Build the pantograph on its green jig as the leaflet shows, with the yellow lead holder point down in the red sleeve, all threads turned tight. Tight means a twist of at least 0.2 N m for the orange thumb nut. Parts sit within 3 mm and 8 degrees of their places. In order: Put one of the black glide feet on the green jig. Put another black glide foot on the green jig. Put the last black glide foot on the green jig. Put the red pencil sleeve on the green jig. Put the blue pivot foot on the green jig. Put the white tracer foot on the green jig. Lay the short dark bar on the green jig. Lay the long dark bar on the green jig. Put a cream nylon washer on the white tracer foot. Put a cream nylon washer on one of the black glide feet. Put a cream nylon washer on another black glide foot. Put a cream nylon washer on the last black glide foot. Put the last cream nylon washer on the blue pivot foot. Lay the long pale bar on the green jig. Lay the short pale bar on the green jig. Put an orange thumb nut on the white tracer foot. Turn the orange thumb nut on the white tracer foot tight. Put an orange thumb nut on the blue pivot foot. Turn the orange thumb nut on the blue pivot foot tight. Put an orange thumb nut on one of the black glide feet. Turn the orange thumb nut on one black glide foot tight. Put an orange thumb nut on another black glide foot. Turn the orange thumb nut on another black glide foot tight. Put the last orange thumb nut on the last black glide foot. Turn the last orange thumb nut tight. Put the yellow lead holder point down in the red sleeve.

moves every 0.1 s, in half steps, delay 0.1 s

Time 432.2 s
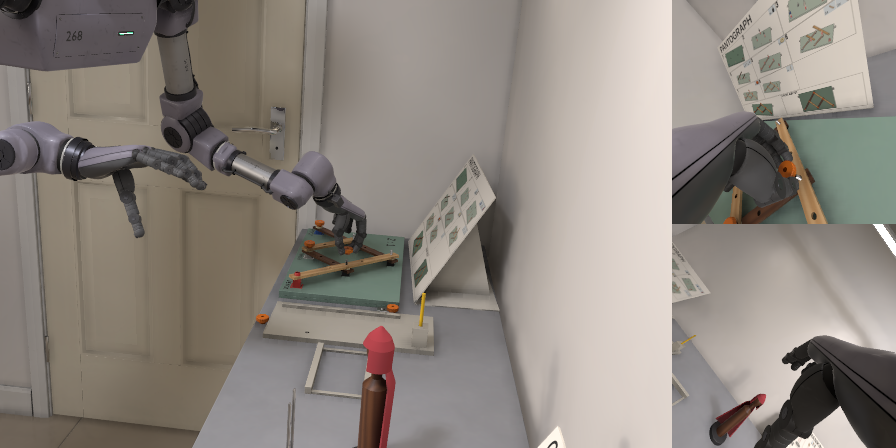C518 R440585522566571474575436515096t515488623i526605624m505606625r484606622l460602603e310571521 L514649665500600501422501437019t515472624i522438625m505437624r488457555l472460550e417585674

L499516497
L500508500
L501506503
L501506503
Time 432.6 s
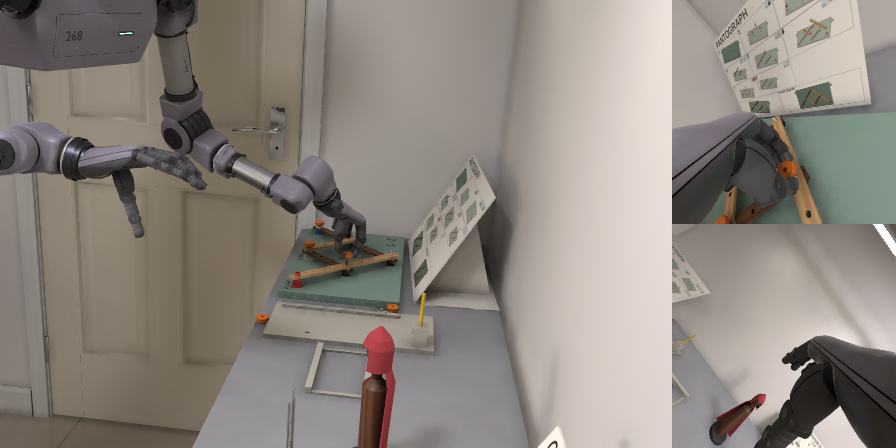C518 R440585522566571474575436515096t515488623i526605624m505606625r484606622l460602603e310571521 L514652665500600500422500437019t515472624i522438625m505437624r488457555l472460550e417586673

L500506500
L500506500
L500508500
L500510500
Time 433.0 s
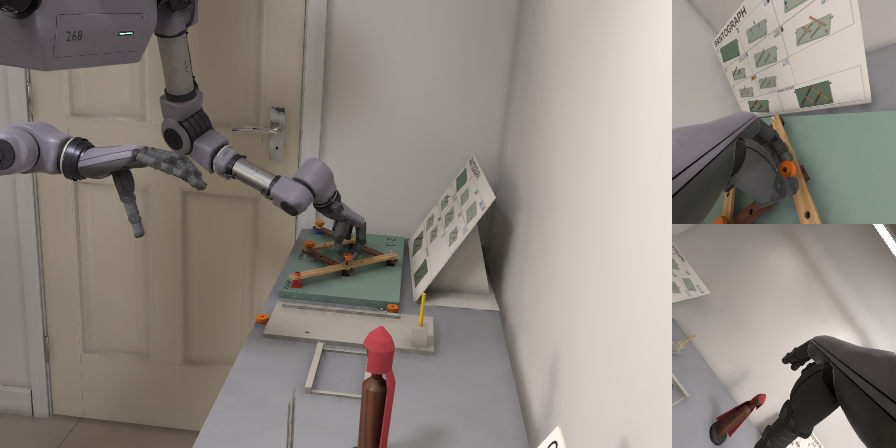C518 R440585522566571474575436515096t515488623i526605624m505606625r484606622l460602603e310571521 L514654665500600500422500437019t515472624i522438625m505437624r488457555l472460550e418586672

hold
hold
L500500500
Lt500488497m500503499
L500502500500506500500
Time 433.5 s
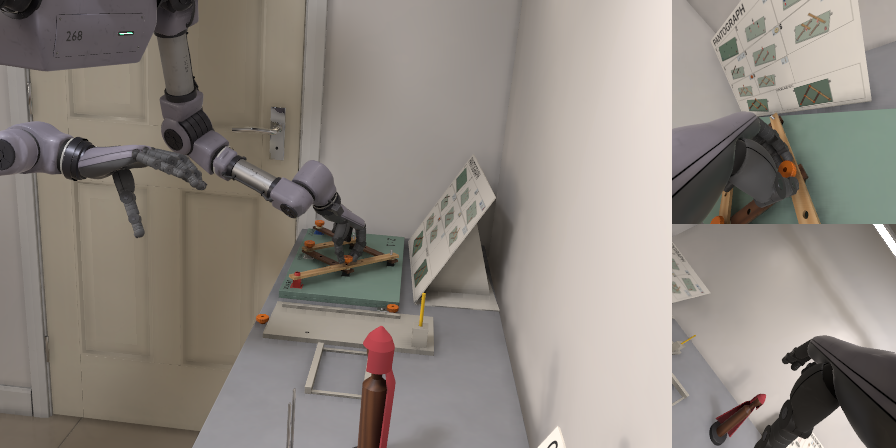C518 R440585522566571474575436515096t515488623i526605624m505606625r484606622l460602603e310571521 L514655665500600500422500437019t515472624i522438625m505437624r488457555l472460550e418586672

L498502499500542500500
L498502499500582500500
L497502501499600502500
L498502499497606501500
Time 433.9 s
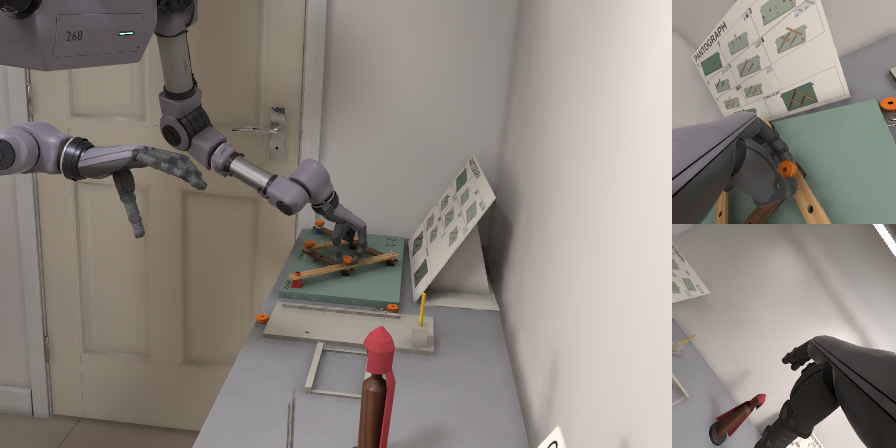C518 R440585522566571474575436515096t515488623i526605624m505606625r484606622l460602603e310571521 L514655665500600500407500462019t514471624i522438625m505437625r488457555l472460550e415584678

L496504498498606499500
L496502500498608499500
L496502500496604500500
L497502501495602502500
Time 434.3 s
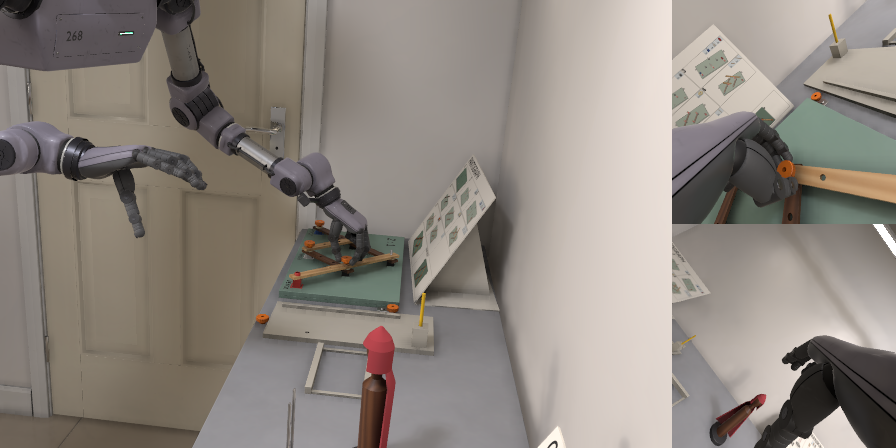C518 R440585522566571474575436515096t515488623i526605624m505606625r484606622l460602603e310571521 L513656665499600501407499538019t514471624i522438625m505437624r488457555l472460550e420574693

L497500501497606501500
L496500500498610499500
L498500499498610499500
L498502499497608501500
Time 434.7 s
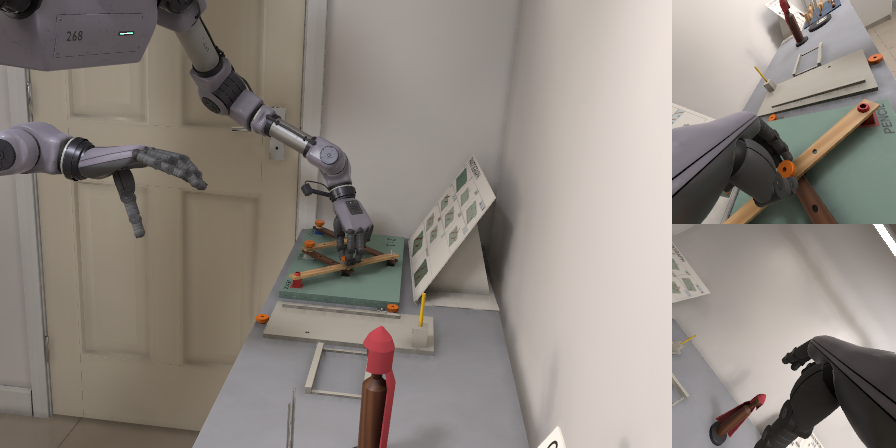C518 R440585522566571474575436515096t515488623i526605624m505606625r484606622l460602603e310571521 L513656665500600501458499591019t514471624i522438625m505437624r488457555l472460550e435567697

L498502499498608504500
L497500501499608502500
L497502501499606502500t502488497
L498502499501606503500
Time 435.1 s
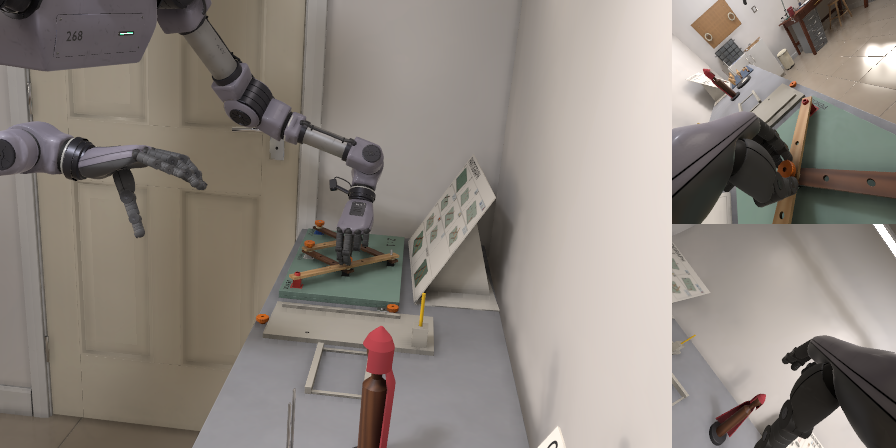C518 R440585522566571474575436515096t515488623i526605624m505606625r484606622l460602603e310571521 L513656666501600499534500594019t514471624i522438625m505437624r488457555l472460550e453571682

L498500499503604503500
L498502499504606502500
L498502499502598501500
L498500499501560503500
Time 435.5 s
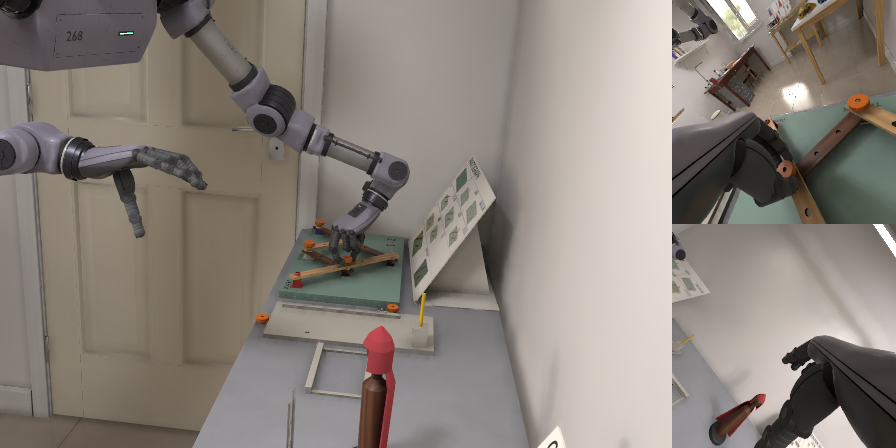C518 R440585522566571474575436515096t515488623i526605624m505606625r484606622l460602603e310571521 L513656666501600499590500544019t515471624i522438625m505437624r488457555l472460550e467571661

hold
hold
hold
L502498496t500492498i500505499m500502500
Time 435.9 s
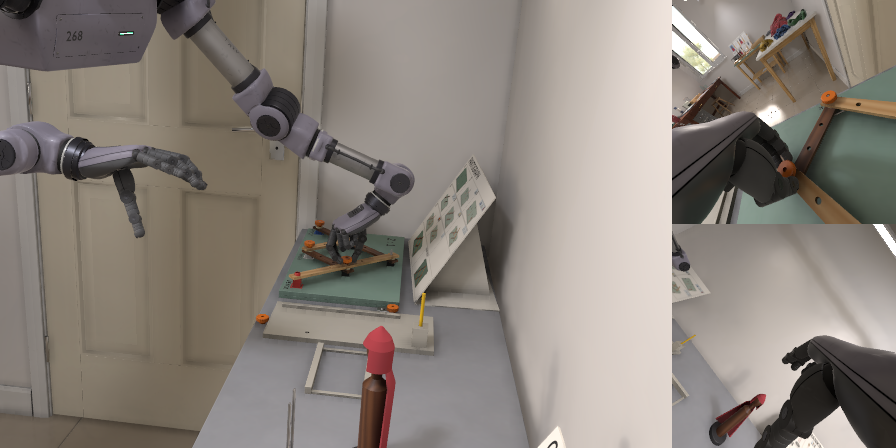C518 R440585522566571474575436515096t515488623i526605624m505606625r484606622l460602603e310571521 L513656666500600499598500519019t516471624i522438625m505437624r488457555l472460550e469571656

L502494494504492500500t500498500i500501500m500501500
L502496496504456500500t500501500i500500499m500500499
L502498501503418499500i500500499m500500499
L502498505501398498500t500501500i500499500m500499500
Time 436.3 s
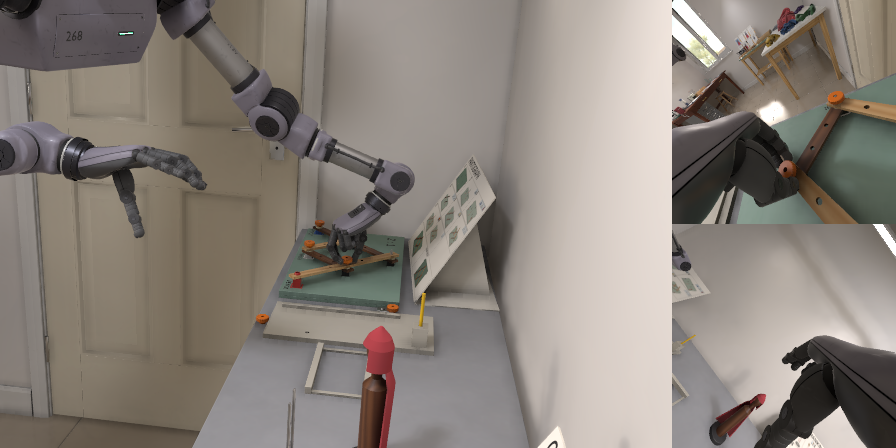C518 R440585521566571474575436515096t515488623i526605624m505606625r484606622l460602603e310571521 L513655665500600501595500532021t515473625i522437625m505437625r488457555l472460550e468571658

L498498504499394497500i500498500m500499500
L497500501496392498500t500502500i500497501m500497500
L497500501496394498500i500498500
L500498500499392497500i500497500r500501502l500501501
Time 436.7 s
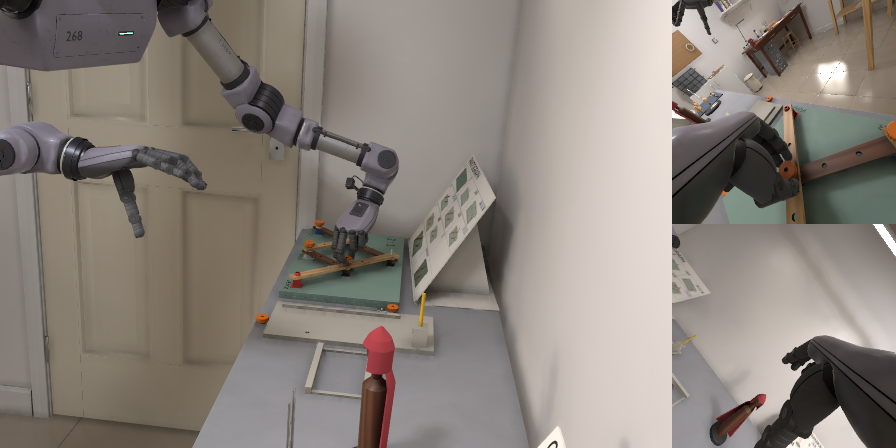C518 R440585522566571475575436515096t515488623i526605624m505606625r484606622l460602603e310571520 L513655665500600502548498588024t515474625i522435625m505435625r488457555l472460550e457572677

L498498499499392497500r500501505l500501504
L496500498497392497500m500499501r500501506
L498500499497398497500r500501505l500501505
L498500499499404497500r500501505l500501505
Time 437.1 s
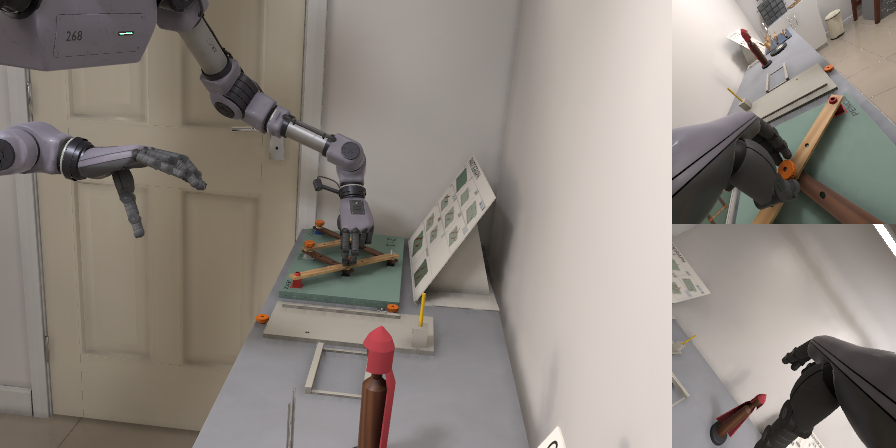C518 R440585522566571475575436515096t515488623i526605624m505606625r484606622l460602603e310571520 L513655666499600502474497596028t515475625i522432625m505433625r488458560l473461554e439568695

L499500497500412496500t500499500r500501504
L500500496500418496500r500501503l500501503
L500498496500418496500
L501498498500418496500l500500501
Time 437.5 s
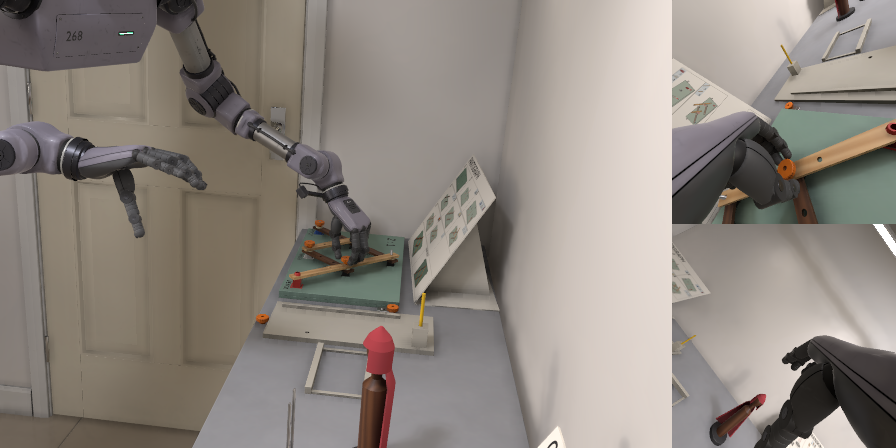C518 R440585522566571474575436515096t515488623i526605624m505606625r484606622l460602603e310571521 L512655665498600501420498560028t515475625i522432625m505432625r489460565l473462559e425570698

L501500498502412496500
L501502498502404496500r500500501
L502500496502398496500
L503500497503396497500
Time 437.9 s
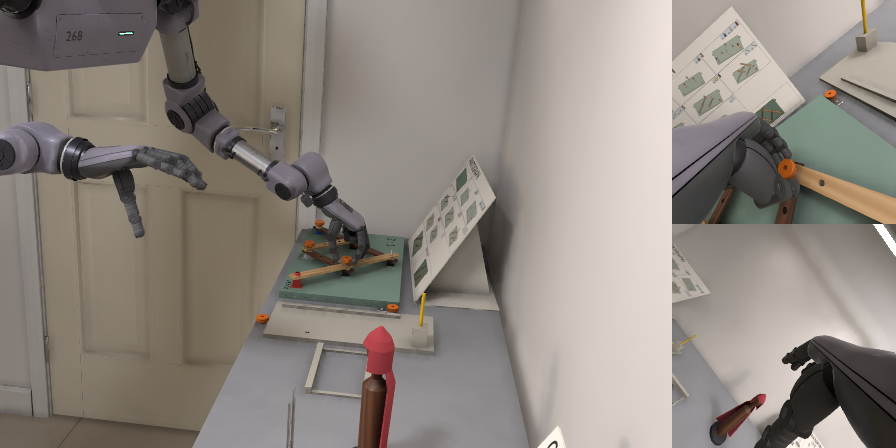C518 R440585522566571474575436515096t515488623i526605624m505606625r484606622l460602603e310571521 L512655665499600500400499500028t515474625i522432625m505432626r489460566l473462559e415578687

L503500499503394497500
L503500499503394499500
L503498499503394499500
L503498499504394500500
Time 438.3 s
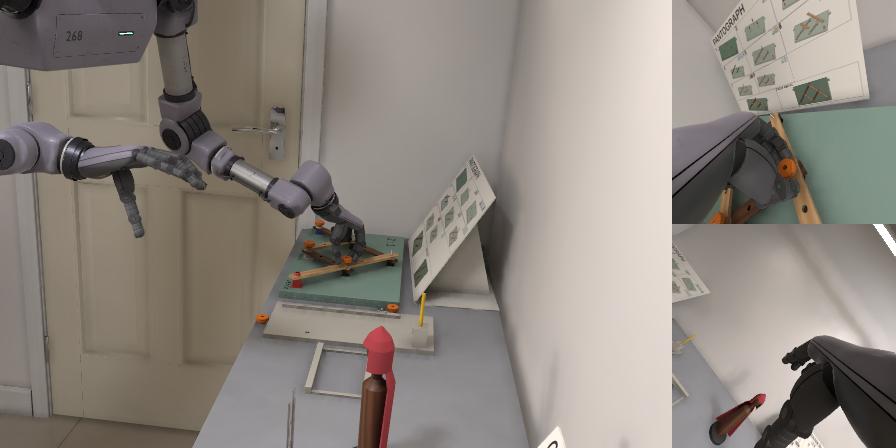C518 R440585522566571474575436515096t515488623i526605624m505606625r484606622l460602603e310571521 L513655665500600499428499431028t515474625i522432625m505432626r489460566l473462559e418587670

L503500499504392502500
L503500499502394501500
L502498501502394501500
L500498500502394501500
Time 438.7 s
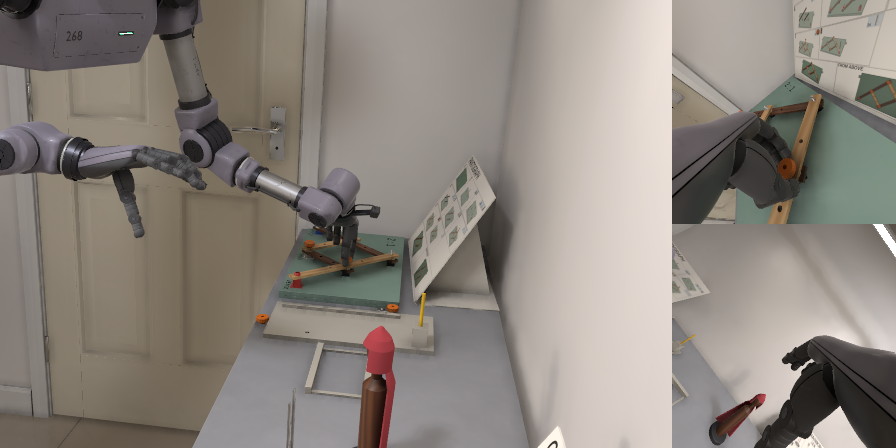C518 R440585522566571474575436515096t515488623i526605624m505606625r484606622l460602603e310571521 L513655665500600500496500400028t515474625i522432625m505432626r489460566l473462559e433589655

L502496501502420501500
L502496501501462503500
L497500501501490503500
hold
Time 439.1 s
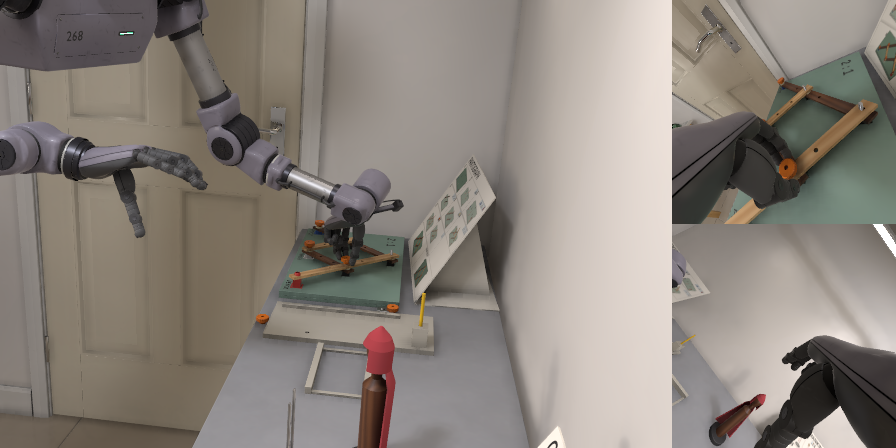C518 R440585522566571474575436515096t515488623i526605624m505606625r484606622l460602603e310571521 L514655665500600501549500413028t515474625i522432625m505432626r489460566l473462559e447585650

Lt500499500m500501500
L502498501t500495500i500503500m500504500
L501498503i500504500m500505500
Li500504500
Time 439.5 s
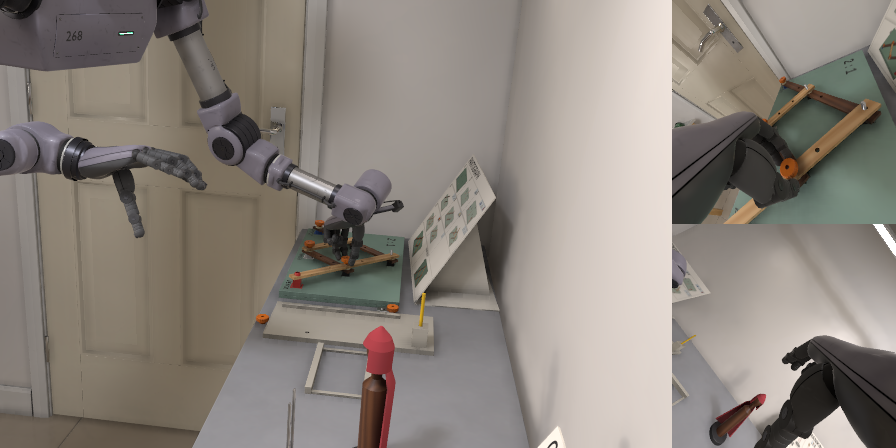C518 R440585522566571474575436515096t515488623i526605624m505606625r484606622l460602603e310571521 L513655665500600501550501413026t515473625i522432625m505433626r489460566l473462559e448585649

L502500501498502499500t500494498m500503498r500500499
L502500501497528501500t501484495i499507498m500506497r500500497l500500498
L500500500499570502500t502479493i499509497m500508496
L496502498500596500500t502483494m500507497r500500497l500500497
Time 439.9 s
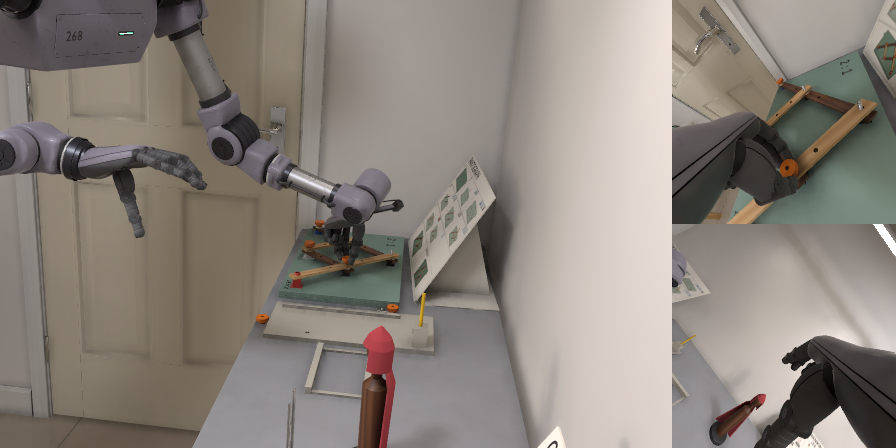C518 R440585522566571474575436515096t515488623i526605624m505606625r484606622l460602603e310571521 L514655665500600500543500410020t515469624i522434626m505437625r489460565l473462559e446586650

L496502498500606500500t502484495i499510497m500508497r500500497
L500500500498608499500l500500498
L500500500499606497500t501484495i499511497r500500497l500500498
L497500501499606497500r500500497l500500498
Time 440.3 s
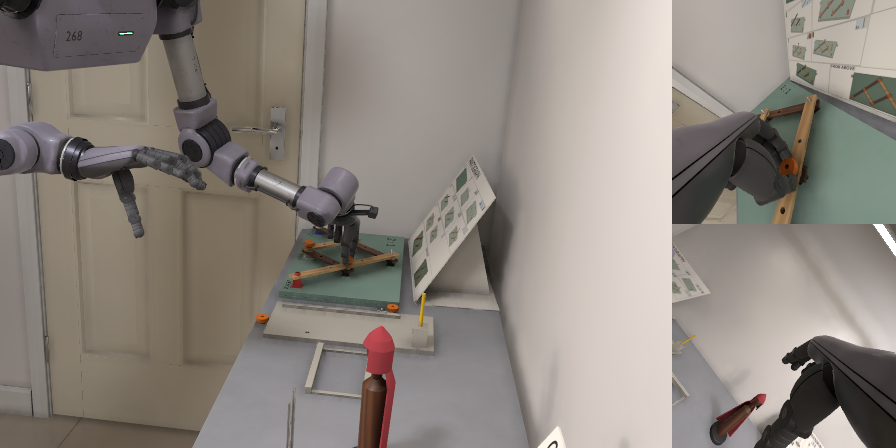C518 R440585522566571474575436515096t515488623i526605624m505606625r484606622l460602603e310571521 L513655665499600500471500404018t516468624i522434625m505437625r489460561l473462556e428589659

L497500501498608499500
L500500500498606499500t501485495i499510497r500499497l500499498
L500500500498606499500
L498500499496604498500t501486496i499509498m500506498l500499498
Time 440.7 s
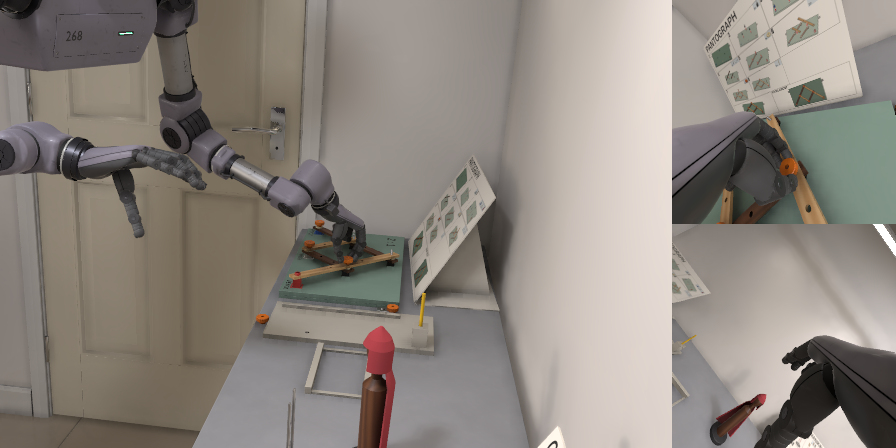C518 R440585522566571475575436515096t515488623i526605624m505606625r484606622l460602603e310571520 L513655665499600501412500452018t515468624i522434625m505437624r488460558l473462554e416585675

L499500502496600500500r500499499l500499498
L499500502497594501500
L500500500498588499500r500498499l500499499
L499500502497582501500t500488497i499508498m500505499
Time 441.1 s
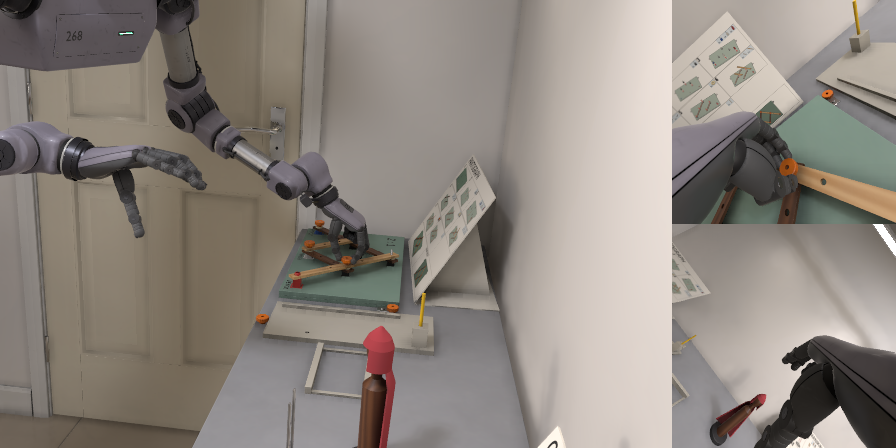C518 R440585522566571475575436515096t515488623i526605624m505606625r484606622l460602603e310571520 L513655665499600501402499522018t515469624i522434625m505437625r488458556l472461551e417576691

L501500503497580501500i499507498m500504499
L501500503497580501500t500489497
L500500500497580503500t501491498i500505499m500503499
L500500500498590504500t501492498
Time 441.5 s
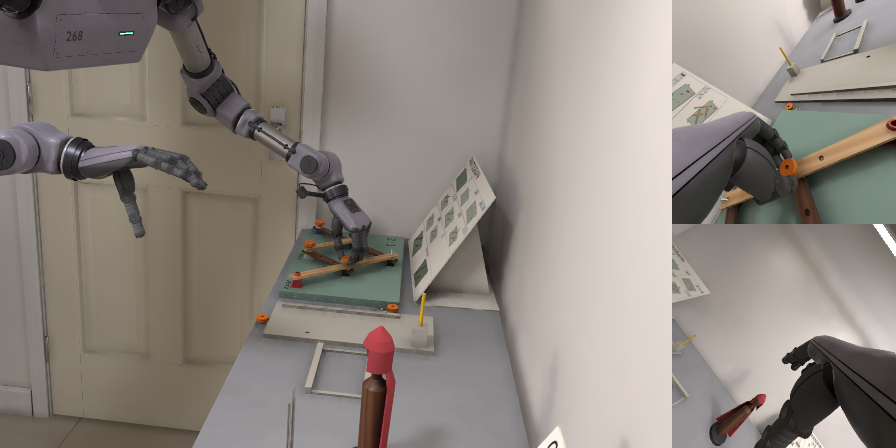C518 R440585522566571474575436515096t515488623i526605624m505606625r484606622l460602603e310571521 L513655666500600501431499573019t515469624i522434625m505437625r488457556l472460551e428568699

L501500498497600503500t501493498i500504499
L499500497497606503500m500502499
L499500497497608501500t500494499r500501501
L501500498499610502500t500493498
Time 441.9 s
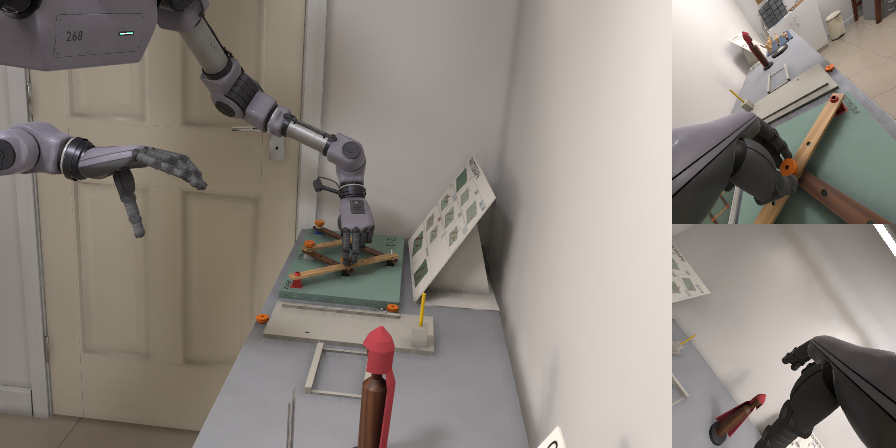C518 R440585522566571474575436515096t515488623i526605624m505606625r484606622l460602603e310571521 L513655666501600501493499600019t515469624i522434625m505437625r488457556l472460551e444568692

L501500498500606504500t500490497i500506498m500504499
L499500497500606504500
L499500497501608503500t500490497i499507498r500499499
L499498497503606503500t501487496i499508498m500506498
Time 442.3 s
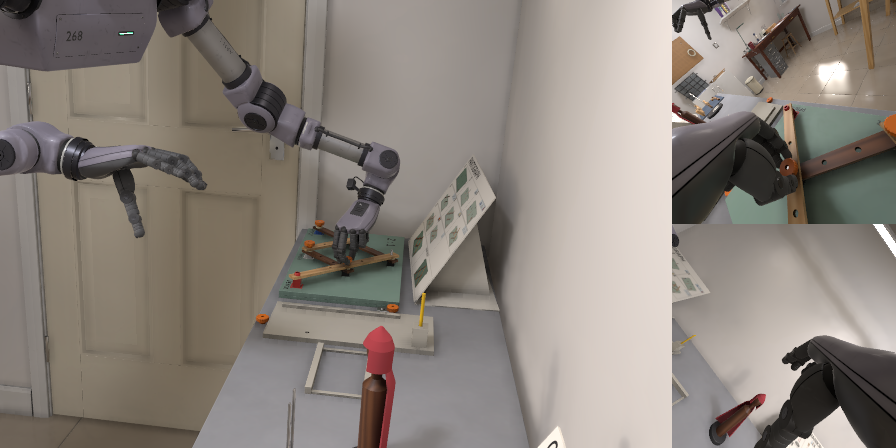C518 R440585522566571474575436515096t515488623i526605624m505606625r484606622l460602603e310571521 L514655666501600499565500576019t515469624i522434625m505437625r488458557l472460551e462571671

L499498497503598503500t501485496i499509498
L499498497503564503500
L498498499502526501500
Lt501487496
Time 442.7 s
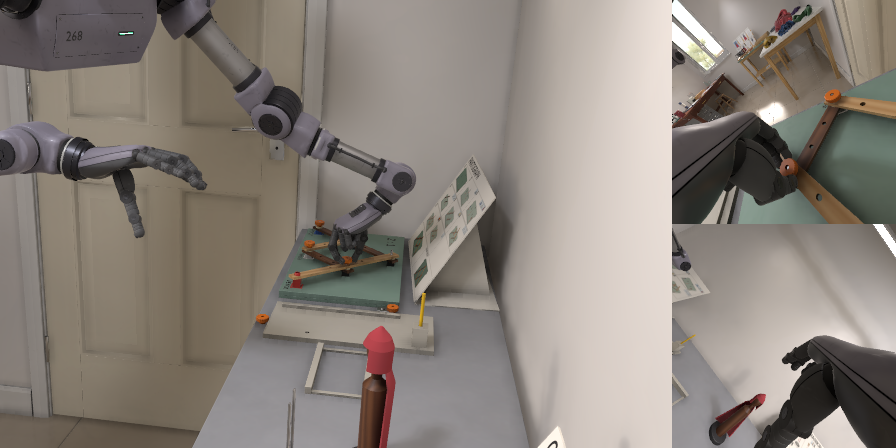C518 R440585521566571474575436515096t515488623i526605624m505606625r484606622l460602603e310571521 L514655665500600499598500520018t515469624i522434625m505437625r488457556l472460551e470570655

L499500502502500501500t501490497i500507498m500504498
Lt501492498i500506499m500503499
Lt501493498i500505499m500502499
hold
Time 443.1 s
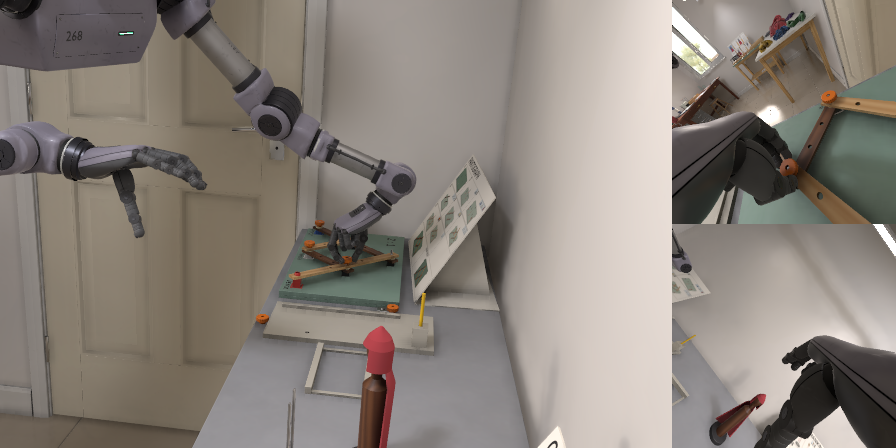C518 R440585522566571474575436515096t515488623i526605624m505606625r484606622l460602603e310571521 L514655665500600500598500518019t515469624i522434625m505437625r488457556l472460551e470571655

Lt500494498
Lr500501501
Lt500497499i500502499m500501499
L498500499t500499500i500499500m500500501r500499500
L497500501501476498500t500500501m500499500r500499499
L497500501501434498500t500501500i500499500m500499500
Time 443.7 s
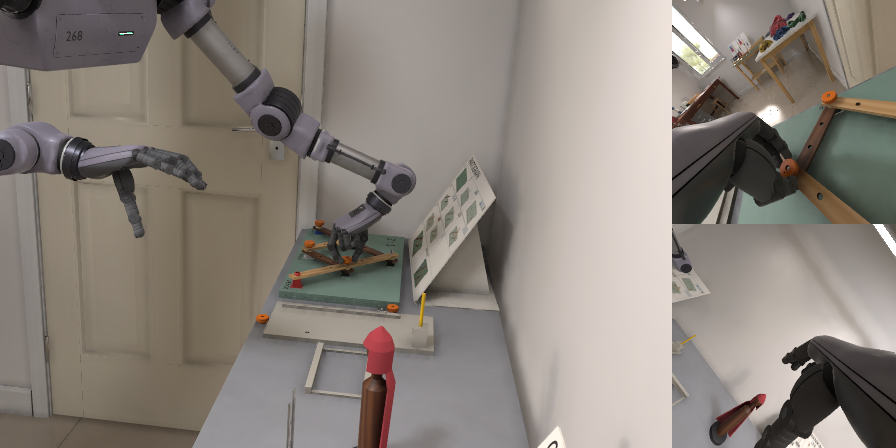C518 R440585522566571474575436515096t515488623i526605624m505606625r484606622l460602603e310571521 L514655665500600500598500518021t515470624i522433625m505436625r488457556l472460551e469571655

L498500504500406500500i500499500m500499500
L498500504498396499500t500501499i500498500m500498500
L499500502498394499500t501503500i500498500m500497500
L497498501496392498500t500502500i500499500
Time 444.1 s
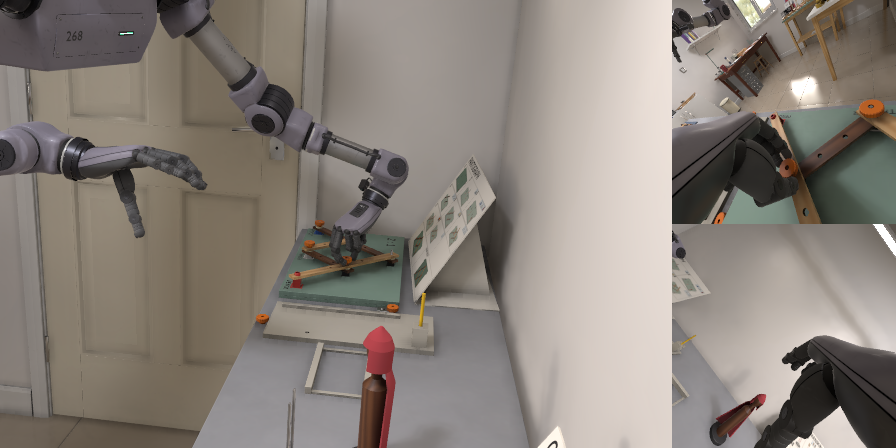C518 R440585522566571475575436515096t515488623i526605624m505606625r484606622l460602603e310571520 L514655666500600501571499570024t515472624i522432625m505435625r488457555l472460551e463571669

L498498499496390498500t500502500m500498500r500501502l500501501
L498498499496392498500i500501500r500502506l500501504
L498500499496394498500r500503506l501502505
L498500499499394497500r500502507l500502505
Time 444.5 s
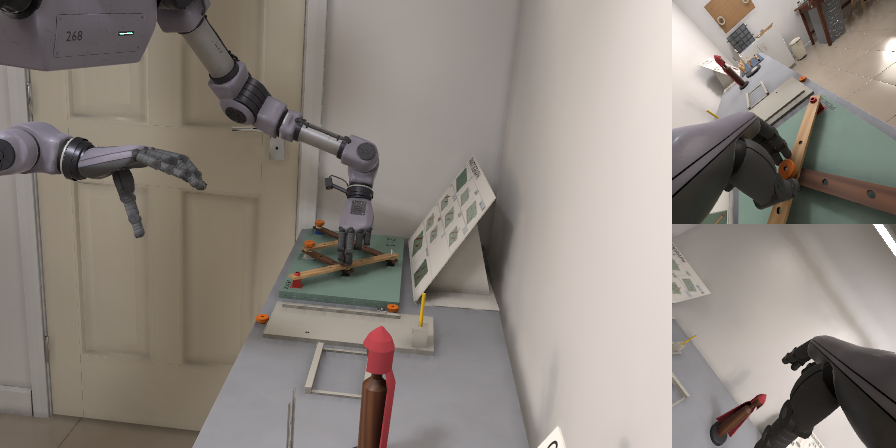C518 R440585522566571475575436515096t515488623i526605624m505606625r484606622l460602603e310571520 L513655666500600502503498600028t515474624i522431625m505432625r488458557l473461552e446569690

L496500498499402497500r500501505l500501504
L498500495497410497500l500500503
L500500496497416497500
L502498496499420497500
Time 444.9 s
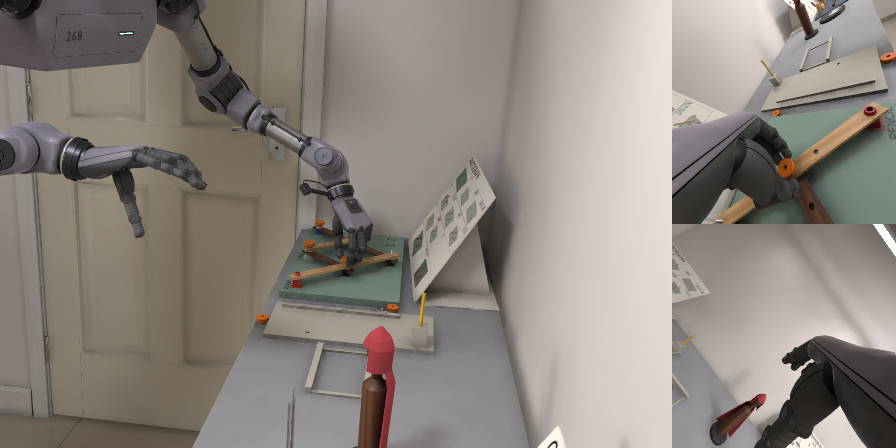C518 R440585522566571475575436515096t515488623i526605624m505606625r484606622l460602603e310571520 L513655666499600501436498577028t515474624i522432625m505432625r489460565l473463558e430567699

L502498496500422496500
L500498496500420496500r500500501
L500500496501414498500
L502500496501406498500
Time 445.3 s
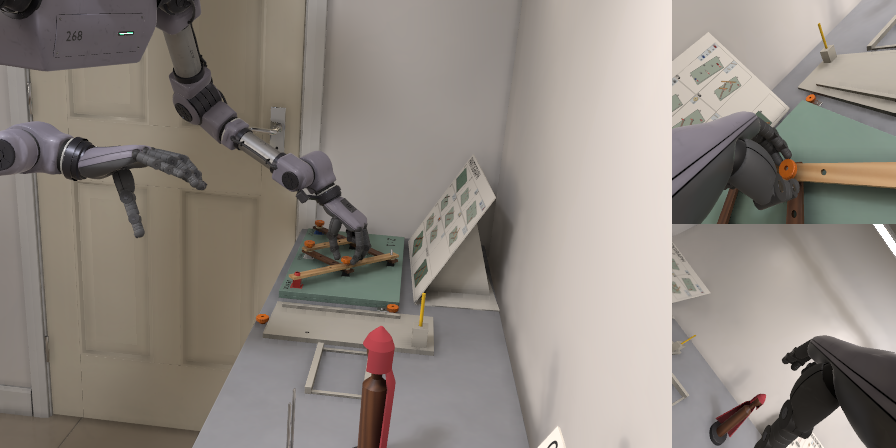C518 R440585522566571474575436515096t515488623i526605624m505606625r484606622l460602603e310571521 L513655665499600500405499530028t515474624i522432625m505432625r489460565l473462559e418574693

L503500497503400499500
L502500496503394499500
L503500497503392499500l500500501
L503500499503394499500
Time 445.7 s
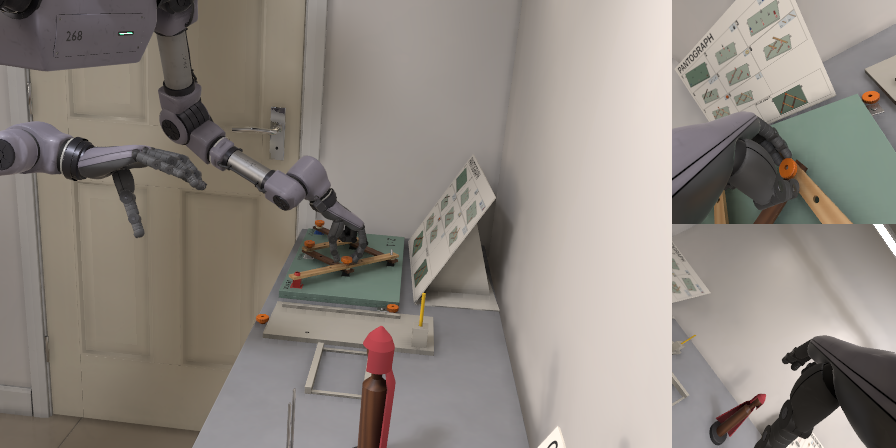C518 R440585522566571474575436515096t515488623i526605624m505606625r484606622l460602603e310571521 L513655665499600499409499460028t515474624i522432625m505432625r489460566l473462559e415583678

L503498499503392499500
L503500497503392499500
L503500497502392501500
L503498499502392501500
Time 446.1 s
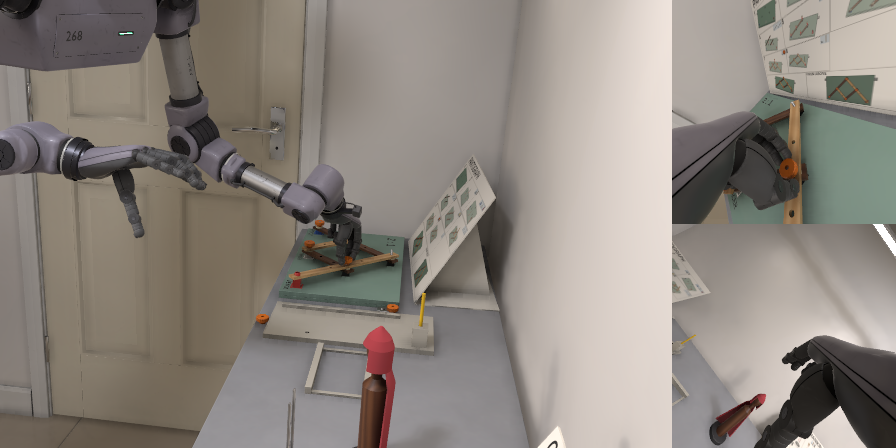C518 R440585522566571474575436515096t515488623i526605624m505606625r484606622l460602603e310571521 L513655665501600499463499407028t515474624i522432625m505432625r489460566l473462560e425589661

L502498501501392503500
L503498499501394503500
L503496499501426503500
L500496500501468503500
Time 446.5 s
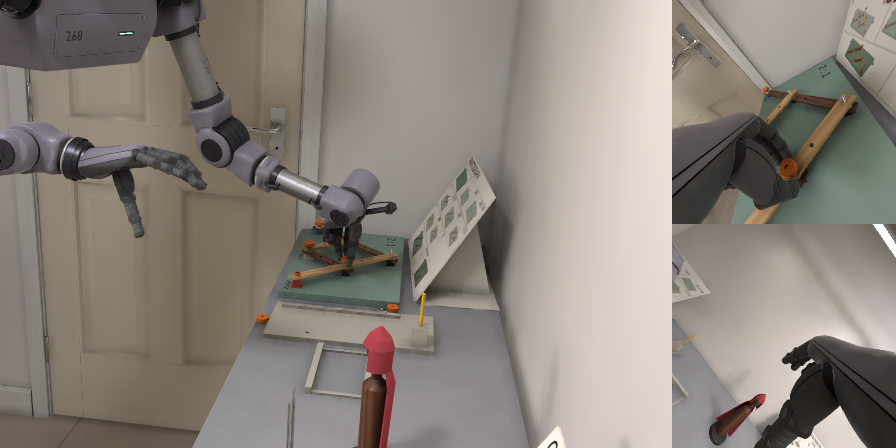C518 R440585522566571474575436515096t515488623i526605624m505606625r484606622l460602603e310571521 L513655665501600499538499407028t515474624i522432625m505432625r489460566l473462560e444586651

hold
hold
L504500500i500501500m500501500
L504500500502500501500t500496500i500505500m500505500
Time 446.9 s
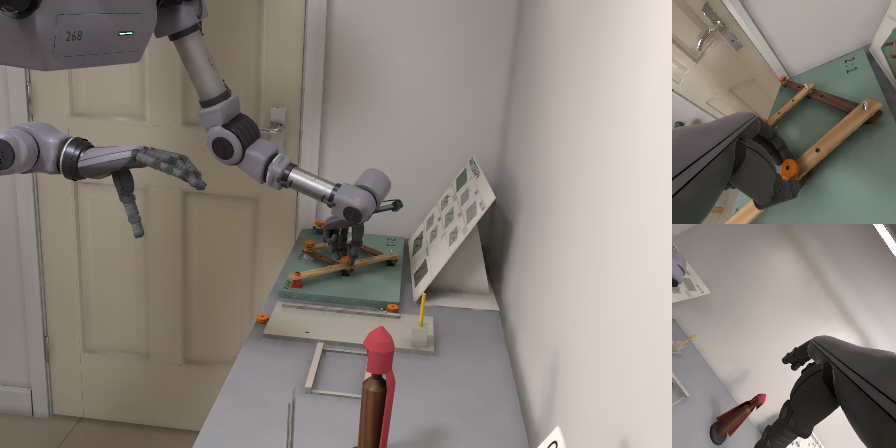C518 R440585522566571474575436515096t515488623i526605624m505606625r484606622l460602603e310571521 L513655665500600500550500413028t515474624i522432625m505432625r489460566l473462560e448585650

L503500499502502501500
L501500498500508500500t500496500
L500500500500544500500t501492498i500504498m500503498r500500499l500500499
L498502499500582500500t502482494i499509497m500508496r500500497l500500497
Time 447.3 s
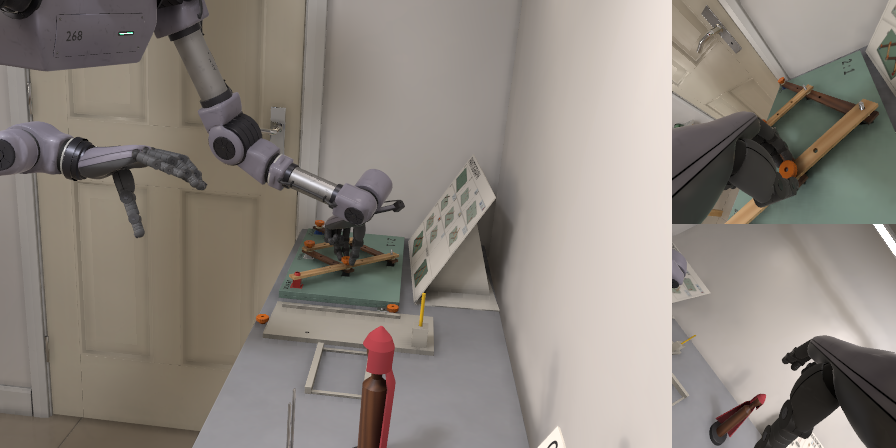C518 R440585522566571474575436515096t515488623i526605624m505606625r484606622l460602603e310571521 L514655665500600500548500412022t515472624i522435626m505435626r489460566l473462560e448585650

L496502498500602500500t502477492i499512496m500510495
L498500499500606500500r500500497
L500500500500608500500t501478492i499514496m500512495r500500497l500500498
L497500501498606499500l500500498
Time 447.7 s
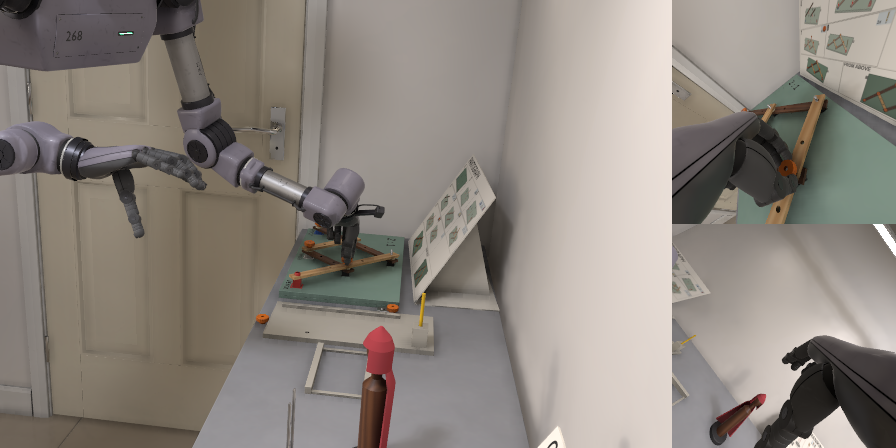C518 R440585522566571474575436515096t515488623i526605624m505606625r484606622l460602603e310571521 L514655665499600501483500401018t516469623i522436625m505436625r489460563l473462557e431589656

L497500501498610499500t501479493i499512496m500511496r500500497l500500498
L497500501498610499500t502481494i499511497m500510497r500499497l500500498
L499500502498608499500t502483495i499510497m500509497l500499498
L499500502498608499500t501485495i499508497m500508497r500499497l500499498
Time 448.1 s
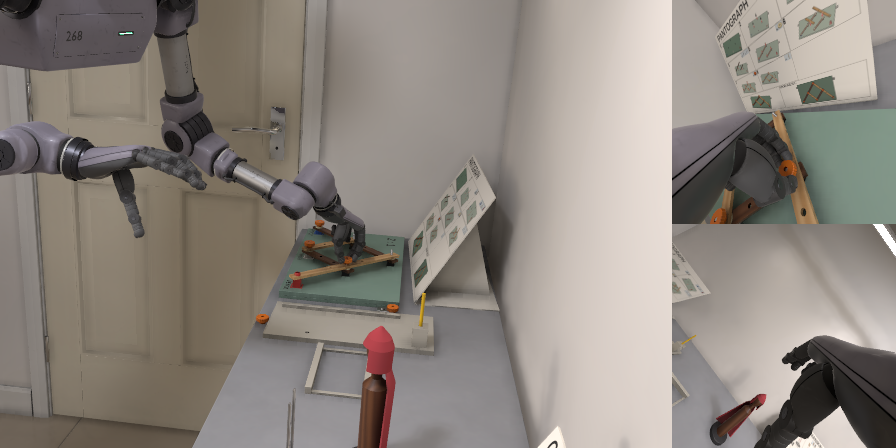C518 R440585522566571475575436515096t515488623i526605624m505606625r484606622l460602603e310571520 L513655665499600501419500441018t515469624i522436625m505436625r489459559l473462555e417586672

L499500502498604499500t501487496i499507498m500506497r500499498l500499498
L499500502496600498500t500489497i500506498m500505498r500499498l500499498
L499500502496590500500r500499499
L501500503497584501500t501487496i499507498m500506498l500499499
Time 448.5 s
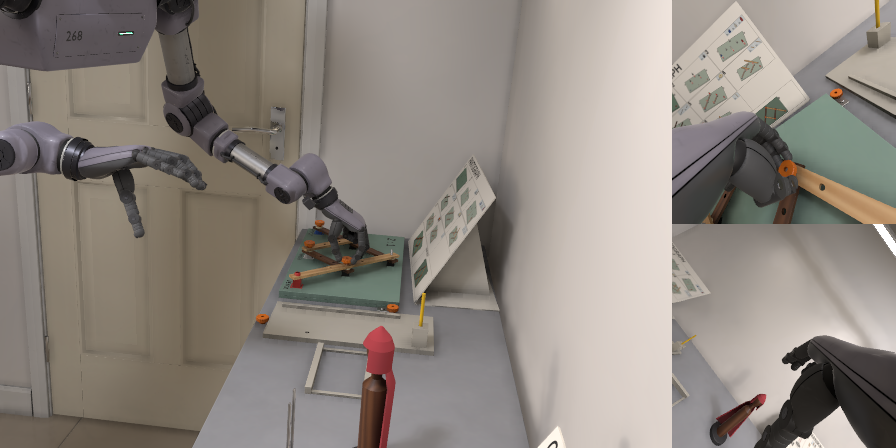C518 R440585522566571475575436515096t515488623i526605624m505606625r484606622l460602603e310571520 L513655665499600501401499512019t515470624i522436625m505436625r488458556l473461552e416577689

L501500503499580502500t501486496m500507498
L501500503499580502500i499508498
L501500503497578501500t501485495m500507497
L501500503497584501500
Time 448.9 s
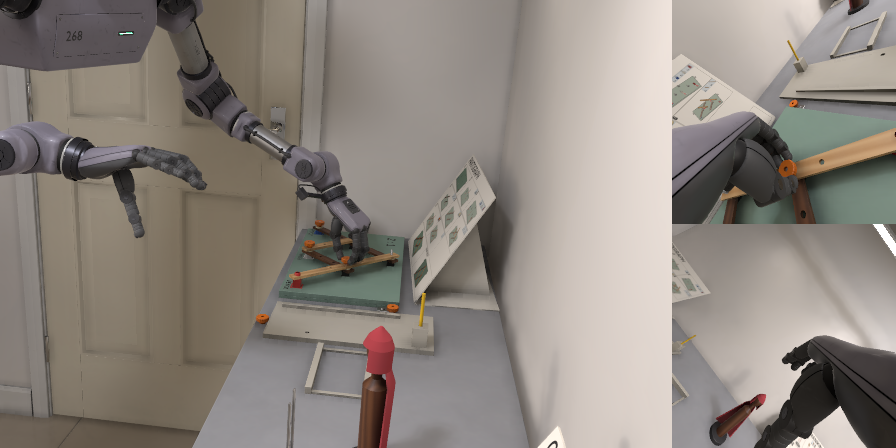C518 R440585522566571474575436515096t515488623i526605624m505606625r484606622l460602603e310571521 L513655665499600502425498566019t515470624i522436625m505437625r488457556l472460551e426569698

L502500501497596501500t500485496
L503498499497604501500
L503498499497608501500t500484495i499509497m500508497
L503500499499608502500
